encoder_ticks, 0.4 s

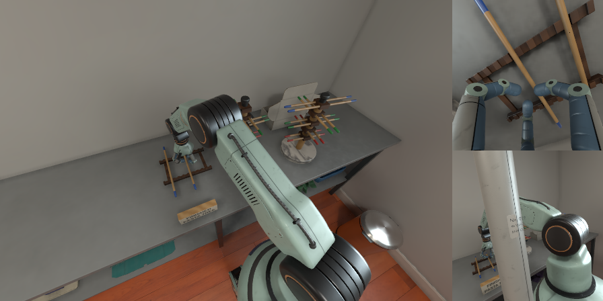R joints -16 58 70 -1 48 -14, 600 173 55, 0 1 -100, 86 51 1, 24, tips 0 -20 132, 17 10 132, -17 10 132. Torso joints 319. Base. Head -22 50. Camera 39 181 766, 59 -24 -77, -38 -93 0
1870,2708,2845,2036,2589,1885,24,0,-20,132,17,10,132,-17,10,132,319,0,0,2048,1796,2620

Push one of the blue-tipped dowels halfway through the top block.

1872,2760,2797,2037,2584,1879,24,0,-20,132,17,10,132,-17,10,132,319,0,0,2048,1797,2620
